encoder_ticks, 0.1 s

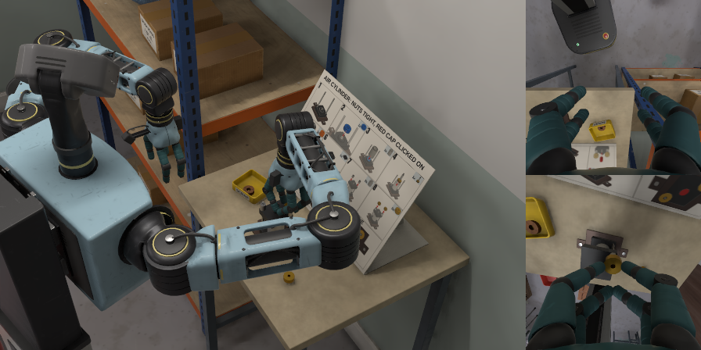R joints 94 41 -94 103 97 -90 153, 448 -141 132, -9 0 -100, -2 -100 0, 20, tips 18 -18 131, 19 18 131, -19 5 127, -19 -7 127. L joints 89 51 -82 134 95 -95 -22, 329 135 159, 0 0 -100, 26 96 0, 72, tips 19 44 131, 19 -44 131, -19 -44 131, -19 44 131. Torso joints 660. Base. Camera -340 -859 1255, 51 51 -69, 71 -70 1
3119,2516,977,3218,3154,1022,3786,20,18,-18,131,19,18,131,-19,5,127,-19,-7,127,3066,2629,1110,3577,3126,963,1801,72,19,44,131,19,-44,131,-19,-44,131,-19,44,131,660,0,0,2048

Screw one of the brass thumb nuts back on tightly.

3141,2517,999,3224,3164,982,3619,25,18,-22,131,19,22,131,-19,9,127,-19,-11,127,3066,2630,1110,3578,3126,963,1802,72,19,44,131,19,-45,131,-19,-44,131,-19,45,131,660,0,0,2048
